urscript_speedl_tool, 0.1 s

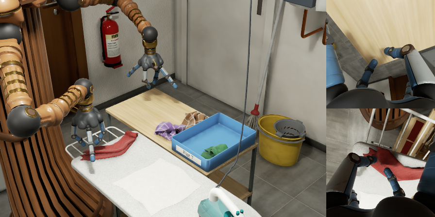R -353 1177 1669, -1 100 3, 97 0 23, 34, tips 0 -27 179, 146 0 157, 0 27 179, -143 0 160. L -86 1145 2160, 0 100 0, -50 0 -87, 34, tips 0 27 179, 146 0 157, 0 -27 179, -146 0 158. Base. Camera 2124, -1 52 86, 100 2 0

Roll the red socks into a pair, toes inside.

speedl(in_tool([-0.017, 0.027, 0.082, 0.00, 0.00, 0.00]), a=5) # right
rq_move(211) # right
set_thumb([0.000, 0.000, 0.000]) # right
set_index([0.000, 0.000, 0.000]) # right
set_middle([0.000, 0.000, 0.000]) # right
set_ring([0.000, 0.000, 0.000]) # right
speedl(in_tool([0.000, 0.000, 0.000, 0.00, 0.00, 0.00]), a=5) # left
rq_move(210) # left
set_thumb([0.000, 0.000, 0.000]) # left
set_index([0.000, 0.000, 0.000]) # left
set_middle([0.000, 0.000, 0.000]) # left
set_ring([0.000, 0.000, 0.000]) # left
set_base([0.000, 0.000, 0.00])
